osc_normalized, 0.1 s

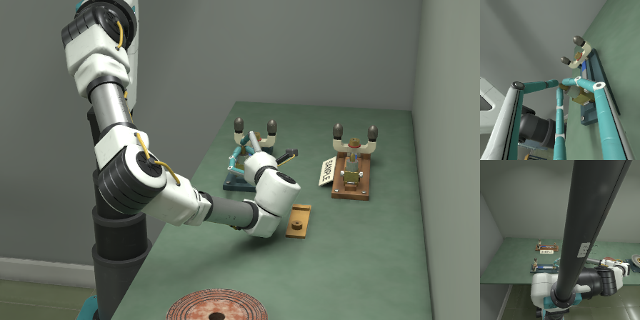R 334 -27 103, -32 95 -4, 0 -5 -100, 10, tips 0 -10 198, 11 6 199, -10 6 198. Base. Camera 448 -1691 795, -7 91 -40, 100 7 -1

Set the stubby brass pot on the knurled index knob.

[0.000, 0.000, 0.000, 0.000, 0.000, 0.000, 1.00, 0.000, -0.007, 0.003, 0.022, 0.005, 0.006, -0.021, 0.006, 0.006, 0.000, 0.000, 0.000]
